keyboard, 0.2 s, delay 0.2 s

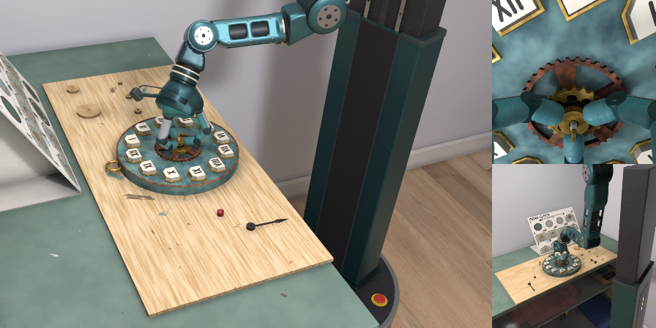R -73 847 1190, 1 100 0, 51 0 86, 20, tips 0 -19 135, 16 9 135, -16 9 135. Base. Camera 889, 5 60 80, 100 -9 0

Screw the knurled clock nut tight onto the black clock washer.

> s1 e3 x15
